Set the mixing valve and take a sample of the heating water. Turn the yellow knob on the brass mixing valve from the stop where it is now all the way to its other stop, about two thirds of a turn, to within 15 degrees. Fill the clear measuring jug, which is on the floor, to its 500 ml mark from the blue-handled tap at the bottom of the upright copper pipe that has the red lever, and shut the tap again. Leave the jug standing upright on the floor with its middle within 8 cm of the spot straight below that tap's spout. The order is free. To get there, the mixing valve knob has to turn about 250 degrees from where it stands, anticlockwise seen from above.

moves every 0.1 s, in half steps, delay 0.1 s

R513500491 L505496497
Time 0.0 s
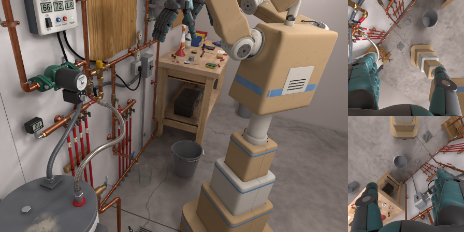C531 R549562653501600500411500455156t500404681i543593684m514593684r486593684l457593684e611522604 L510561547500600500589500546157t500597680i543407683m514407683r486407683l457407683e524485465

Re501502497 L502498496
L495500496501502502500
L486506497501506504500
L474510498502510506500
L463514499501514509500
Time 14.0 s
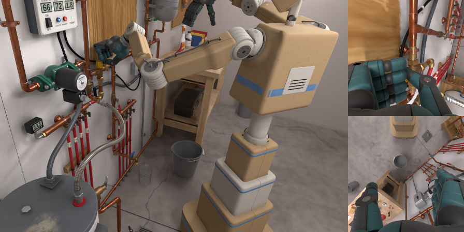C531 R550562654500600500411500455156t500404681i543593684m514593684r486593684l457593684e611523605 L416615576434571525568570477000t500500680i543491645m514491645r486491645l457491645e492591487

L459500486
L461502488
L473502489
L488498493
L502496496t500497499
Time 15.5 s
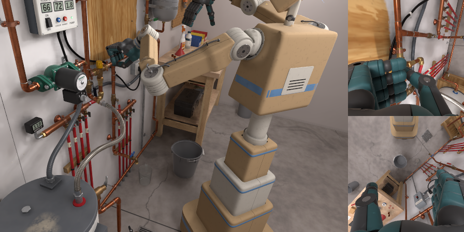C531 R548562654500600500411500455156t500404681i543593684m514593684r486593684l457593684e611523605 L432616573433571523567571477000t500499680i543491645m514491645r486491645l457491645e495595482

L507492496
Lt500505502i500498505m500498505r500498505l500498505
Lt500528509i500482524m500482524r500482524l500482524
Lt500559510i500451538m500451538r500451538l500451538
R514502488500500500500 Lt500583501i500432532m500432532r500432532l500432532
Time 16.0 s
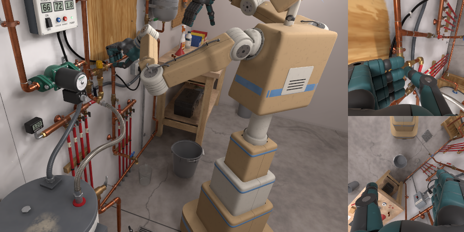C531 R548562654500600500411500455156t500404681i543593684m514593684r486593684l457593684e611523605 L432615573433571523567571477023t500520688i543472670m514472670r486472670l457472670e494594482

Lt500571495i500441515m500441515r500441515l500441515
Lt500550490i500465502m500465502r500465502l500465502
Lt500530490
Li500490498m500490498r500490498l500490498
Lt500509496
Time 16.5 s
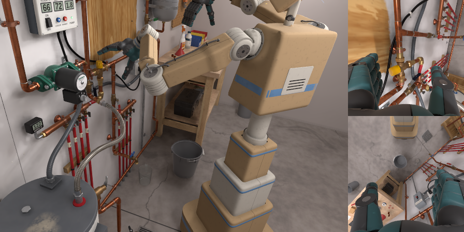C531 R548562654500600500411500455156t500404681i543593684m514593684r486593684l457593684e611522605 L432615573433571523567571477155t500592682i543411685m514411685r486411685l457411685e494594481

L516506499507496496500t500499498i500502499m500502499r500502499l500502499
R517502489 L537526501520492487500t500497499i500504499m500504499r500504499l500504499
L560544503531486479500
L576554502537482472500t500497499i500504500m500504500r500504500l500504500
L582560503541480467500t500497499i500504500m500504500r500504500l500504500
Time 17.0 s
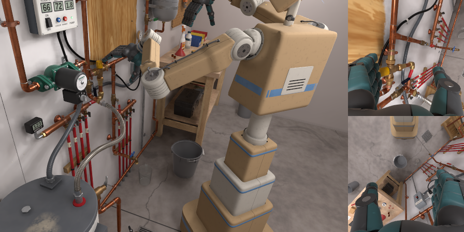C531 R548562654500600500411500455156t500404681i543593684m514593684r486593684l457593684e611524606 L443625574440574531578563499152t500591681i543413684m514413684r486413684l457413684e497598475

L575560504541478465500t500496499
L567556506539478461500t500496501
L561554507538478460500t500499500
L552554508537478458500t500499500
L543552510537478458500
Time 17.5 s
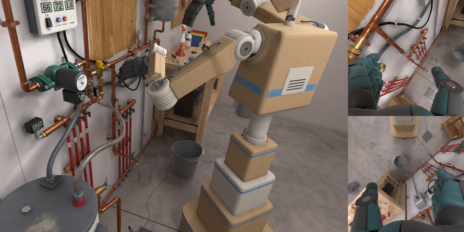C531 R549562653500600500411500455156t500404681i543593684m514593684r486593684l457593684e611524606 L461641577458577548589527536144t500587681i543417684m514417684r486417684l457417684e504603465

L537550511537478458500
L531550513537478458500
L525550515536478461500
L522552514536478461500
L520552515537480458500
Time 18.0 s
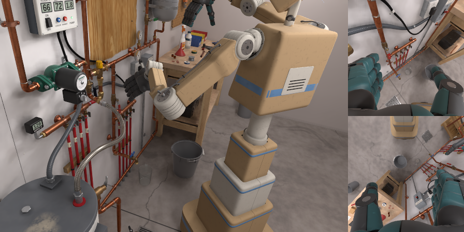C531 R549562653500600500411500455156t500404681i543593684m514593684r486593684l457593684e611524606 L469656581474571566579477556144t500586681i543417684m514417684r486417684l457417684e513611459

L520550515538480460500
L519548514537478463500
L521548513537476463500
L521546513537474463500
L523544513537472463500
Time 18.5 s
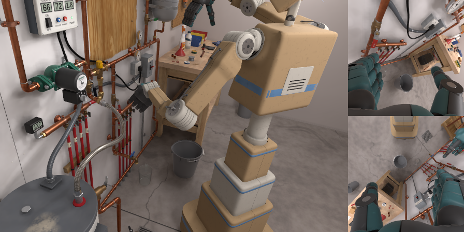C531 R549562653500600500411500455156t500404681i543593684m514593684r486593684l457593684e611524606 L474670586480552583549432554144t500586681i543417684m514417684r486417684l457417684e527622459

L523542513537470465500
L525542512535468466500
L525538512532468466500
L526536514530466465500
L526534514525466466500
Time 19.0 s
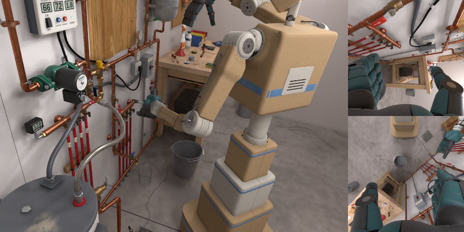C531 R549562653500600500411500455156t500404681i543593684m514593684r486593684l457593684e611524606 L480682590467532589507407536144t500586681i543417684m514417684r486417684l457417684e546634466

L525530512522468468500
L524526510519472470500
L525526512518472466500
L527530515517468462500
L528530520517466457500
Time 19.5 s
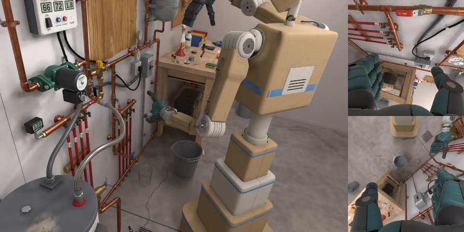C531 R549562653500600500411500455156t500404681i543593684m514593684r486593684l457593684e611524605 L487690594451529582468406514144t500586681i543417684m514417684r486417684l457417684e561640475

L529530521516468453500
L526530521514472449500
L526530521511474449500
L526530524509476446500
L526528524509478446500
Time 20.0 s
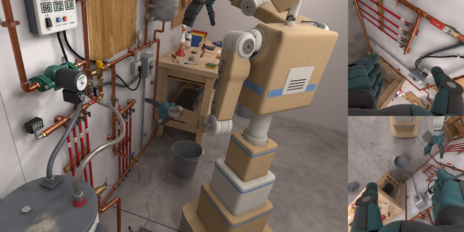C531 R549562653500600500411500455156t500404681i543593684m514593684r486593684l457593684e611524605 L493700600446543572429431488144t500586681i543417684m514417684r486417684l457417684e568642485

L525522522509478446500
L523520520506480445500
L523518520503482444500
L524516518501482444500
L526510514498482443500
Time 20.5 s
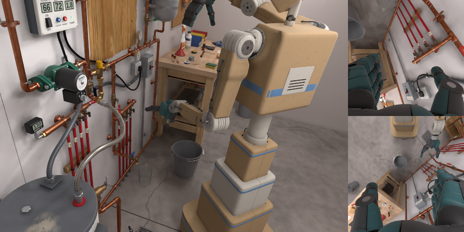C531 R549562653500600500411500455156t500404681i543593684m514593684r486593684l457593684e611524605 L500706605460564565408475468144t500586681i543417684m514417684r486417684l457417684e565642492

L527504511497484446500
L520500508499490462500
hold
L501496497499500498500
hold
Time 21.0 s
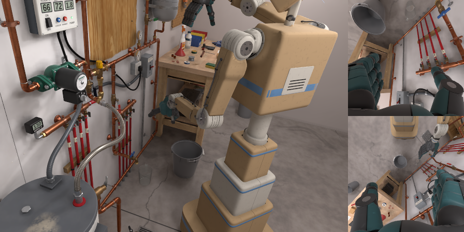C531 R549562653500600500411500455156t500404681i543593684m514593684r486593684l457593684e611524605 L504708607474574562408501460144t500586681i543417684m514417684r486417684l457417684e560641495

L502496499
R513502491 L502498499
R512508492e499492491 L502504499e492506510
R512516492e498496489 L502512499e492514510
R513522491e499512496 L502518499e494520509
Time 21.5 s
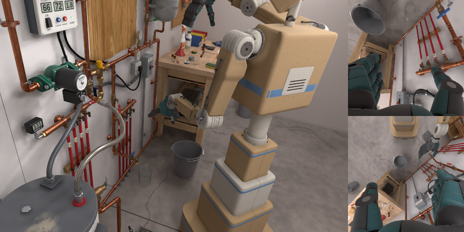C531 R549564653501600500411500455156t500404681i543593684m514593684r486593684l457593684e611524604 L503710607474574562408500461144t500586681i543417684m514417684r486417684l457417684e559643495

R513528491e500528500 L502522499e494526509
R514534493e500536500 L503530501e494534509
R514540493e498542501 L503536501e494540509
R513546491e499548503 L503540498e494542509
R512550489e499560506 L503546498e494542509
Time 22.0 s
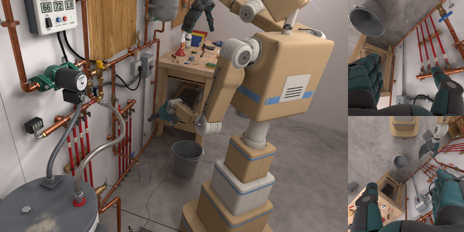C531 R549574654500600500411500455156t500404681i543593684m514593684r486593684l457593684e611536606 L503720607474574562408500460144t500586681i543417684m514417684r486417684l457417684e559653495

R510556490e499558506 L503552498e492542510
R510552493e498544501 L502546499e492542510
R513546491e498536497 L502542499e494542509
R513544491e498534497 L502540499e494542509
R513546491e498534497 L503540498e494542509
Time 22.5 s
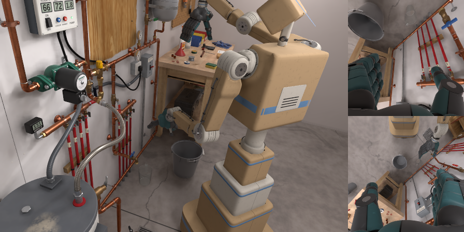C531 R548587654500600500411500455156t500404681i543593684m514593684r486593684l457593684e611551607 L503734607474574562408500460144t500586681i543417684m514417684r486417684l457417684e559665495

R513546491499500498500e498532497 L503538501e494542509
R513546491e498534497 L502540499e494540509
R512544492e499534498 L502538499e493540507
R511546495e498538501 L502538499e493540507
R511546495498500501500e498538501 L503536498e494540509
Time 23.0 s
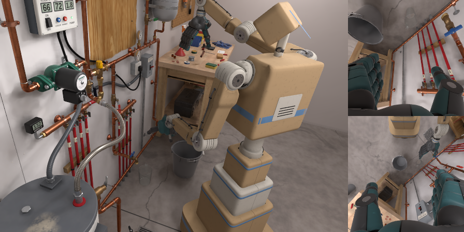C531 R548600654501600499411501455156t500404681i543593684m514593684r486593684l457593684e610563607 L503745607474574562408500461144t500586681i543417684m514417684r486417684l457417684e559677495

R513546494e498534501 L503534498e493540507
R513548494e497536499 L503538501e494542509
R510554493499500498500e496542501 L502544499e494544509
R510554493e496542501 L502542499e493542507
R511548495e497538499 L502536499e493540507
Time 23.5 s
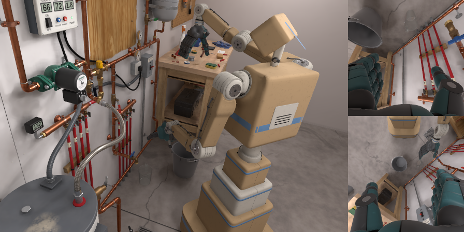C531 R548614655502600498411501455156t500404681i543593684m514593684r486593684l457593684e610576608 L504757607474574562408500460144t500586681i543417684m514417684r486417684l457417684e559689495

R511552495497500499500e497540502 L502538499e494542509
R511552495e497540502 L502538499e494540509
R509550496e497540502 L502536499e493540507
R509548496e496536501 L503534501500500500500e495540506
R509554496497500499500e497540502 L503538498e494542509
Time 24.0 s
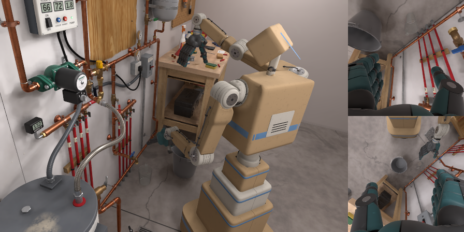C531 R548628656502600496411501455156t500404681i543593684m514593684r486593684l457593684e609589610 L504768607474574561408500461144t500586681i543417684m514417684r486417684l457417684e559700495

R509554496497500499500e497538502 L502538499e495542506
R508554497497500499500e497538502 L502538499e493542507
R508556497e495540503 L503538501e494540509
R506554498500500500500e495540503 L502538499e495540506
R506554498497500499500e495538503 L502536499e495540506
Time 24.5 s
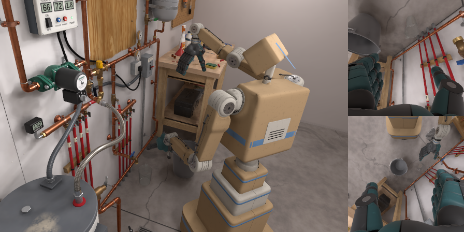C531 R547644656504600494411501455156t500404681i543593684m514593684r486593684l457593684e608602612 L504780607474574561408500460144t500586681i543417684m514417684r486417684l457417684e559711495

R508554497e495538503 L502536499e495540506
R508556497497500499500e495540503 L502536499e495540506
R508556497e495540503 L502536499e495540506
R508552497497500499500e495540503 L502534499e495540506
R508554497e493540504 L502534499e495540506
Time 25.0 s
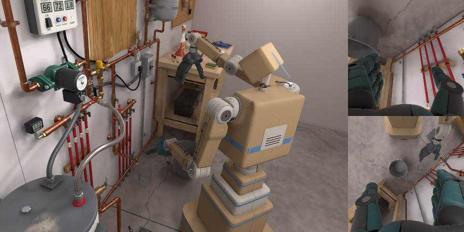C531 R547659658505599491411500455156t500404681i543593684m514593684r486593684l457593684e607614613 L504791607474574561408500460144t500586681i543417684m514417684r486417684l457417684e558722495

R508556497497500499500e495542506 L502536499e495540506
R508558497497500499500e495544506 L502536499e495540506
R508560497497500499500e495546506 L502536499e495540506
R508560497496500498500e495546506 L502536499e493540507
R509556496e495544506 L501532502e492542506
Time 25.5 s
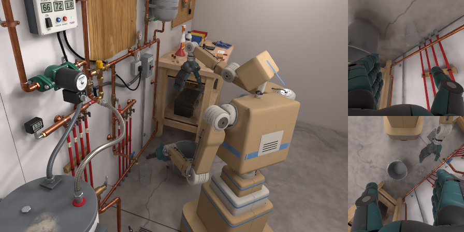C531 R546675659506599488411500455156t500404681i543593684m514593684r486593684l457593684e606627615 L504802607474575561408500460144t500586681i543417684m514417684r486417684l457417684e558733494

R509548496499500498500e494544509 L501528502e493542504
R509540496497500499500e496540508 L500522500e492538503
R509530496e497528507 L500514500e493528504
R510520493e497516502 L500508500e495516506
R510510493
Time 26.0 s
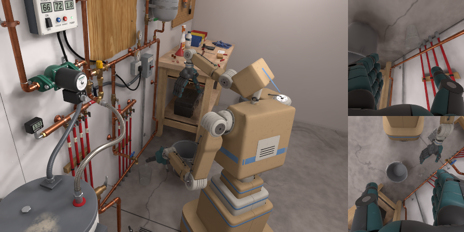C531 R546685660507599486411500455156t500404681i543593684m514593684r486593684l457593684e605637618 L503808607474574561408500460144t500586681i543417684m514417684r486417684l457417684e557742494

R512504492500500500500
L503498501
hold
hold
hold
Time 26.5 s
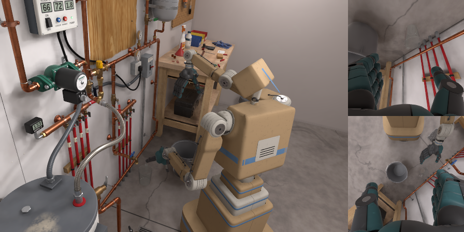C531 R546686660508599486411500455156t500404681i543593684m514593684r486593684l457593684e605637618 L504808607474574561408500460144t500586681i543417684m514417684r486417684l457417684e557742494

R510504493 L502502499
R510514493e497512502 L502512496e496514505
R508532494499500498500e496530505 L502524496e495528503
R508556497496500498500e494546509 L502536496e493538504
R506572498494500499500e492550510 L502542499500500500500e495542506
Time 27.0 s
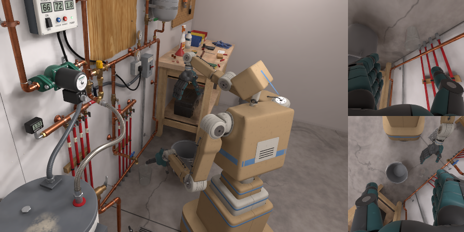C531 R545693660509598485411501455156t500404681i543593684m514593684r486593684l457593684e604644619 L504814607474575561408500460144t500586681i543417684m514417684r486417684l457417684e557747494

R506586498493500497500e491554508 L502550499e493542507
R508582497e491554508 L502548499e493542507
R508572497496500498500e492552510 L502542499e495540506
R508566497496500498500e493552512 L502538499500500500500e495540506
R509568496494500499500e493558512 L503540498e493542504
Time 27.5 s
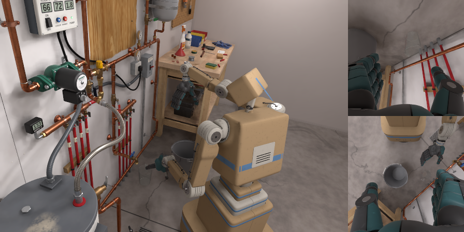C531 R545715661511597480411501455156t500404681i543593684m514593684r486593684l457593684e602658621 L504827606474575561408500460144t500586681i543417684m514417684r486417684l457417684e557758494

R508564497494500499500e495560513 L502536499e493542504
R508572497496500498500e493562514 L502538499e493542504
R508570494496500498500e492562513 L502536499e493542504
R510568493493500497500e495562513 L500536500e493540504
R508570494493500497500e495560513 L500538500e492542506
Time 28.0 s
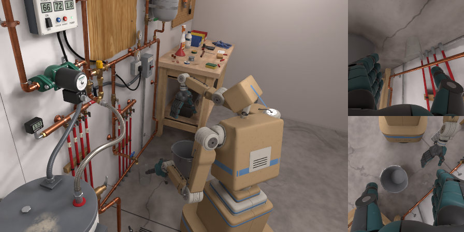C531 R544735662513596475411500455156t500404681i543593684m514593684r486593684l457593684e600675625 L504838606474575561408501460144t500586681i543417684m514417684r486417684l457417684e556770493

R509576496495500496500e492564513 L500540500e493544504
R508580494495500496500e493570514 L500540500e493544504
R510580493493500497500e494572516 L501540502e492544506
R510576493493500497500e494570516 L501536502e493542504
R510564493493500497500e496572515 L499528503501500502500e492542503
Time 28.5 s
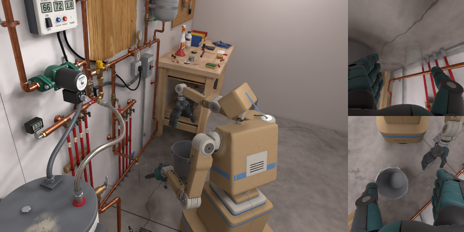C531 R544757662516594469411500455156t500404681i543593684m514593684r486593684l457593684e598693629 L504850606474575561408501460144t500586681i543417684m514417684r486417684l457417684e555782493

R510544493e498572516 L498518501e491536501
R512522492497500499500e501546509 L499506503e493520504
Re499510503 L499496503
R510498490500500500500
R510500490 L502500499
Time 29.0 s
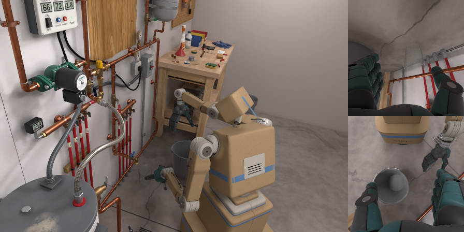C531 R544763662517593467411500455156t500404681i543593684m514593684r486593684l457593684e598702631 L503852607474575561408500460144t500586681i543417684m514417684r486417684l457417684e554786493

hold
hold
L479508519
L457520539501500502500
L439528553
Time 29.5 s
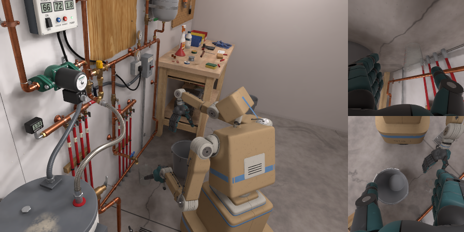C531 R544763662517593467411500455156t500404681i543593684m514593684r486593684l457593684e598702631 L499855612473574562408500460144t500586681i543417684m514417684r486417684l457417684e549787497

L432534561500500500500
L431540566
L438548566
L452552561
L468550553
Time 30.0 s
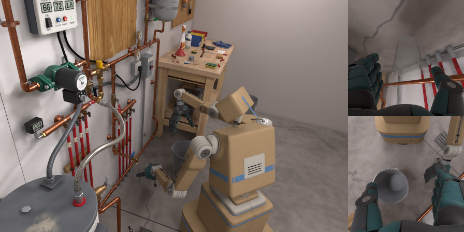C531 R544764662517593467411500455156t500404681i543593684m514593684r486593684l457593684e598702631 L482868629474574562408500461144t500586681i543417684m514417684r486417684l457417684e534785521

L480542538
L487532528
L493524522
L495518518
L497508509
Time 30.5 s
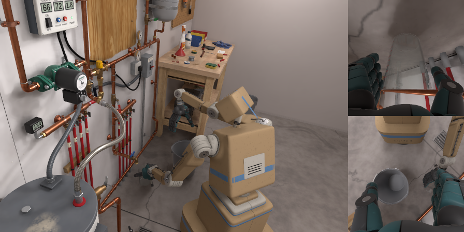C531 R544764662517593467411500455156t500404681i543593684m514593684r486593684l457593684e598702631 L478878637473574562408500460144t500586681i543417684m514417684r486417684l457417684e530781537

hold
hold
L503494498
Lt500498500i500503500m500503500r500503500l500503500
Lt500492500i500508500m500508500r500508500l500508500
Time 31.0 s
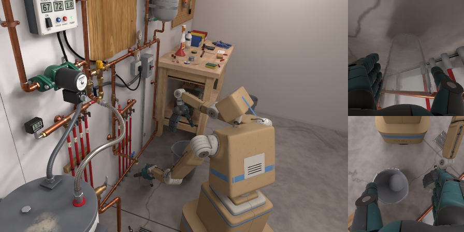C531 R544764662517593467411500455156t500404681i543593684m514593684r486593684l457593684e598702631 L478879638473574562408500460143t500586681i543417684m514417684r486417684l457417684e530781539

Lt500489500i500512500m500512500r500512500l500512500
R513496491 Lt500489500i500511500m500511500r500511500l500511500
Lt500490500i500511500m500511500r500511500l500511500
Lt500490500i500512500m500512500r500512500l500512500
Lt500490500i500511500m500511500r500511500l500511500
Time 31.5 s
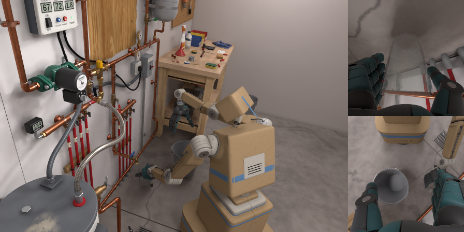C531 R544764662517593467411500455156t500404681i543593684m514593684r486593684l457593684e598704631 L478879638473574562408500460112t500572681i543434684m514434684r486434684l457434684e530781539

R512496489 Lt500490500i500504500m500504500r500504500l500504500
Lt500502500i500505500m500498500r500498500l500505500
hold
hold
hold
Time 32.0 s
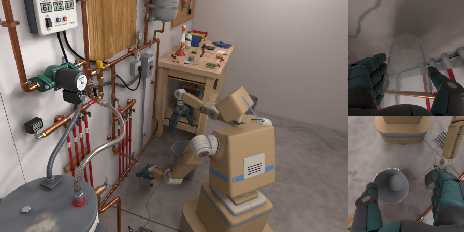C531 R544764662517593467411500455156t500404681i543593684m514593684r486593684l457593684e598704631 L478879638473574562408500460110t500573681i543437684m514437684r486437684l457437684e530781539

R512496489500500500500
hold
Lt500501500i500500499l500500499
Lt500494501i500503500m500503500r500503500l500503500
Lt500486501i500506500m500506500r500506500l500506500
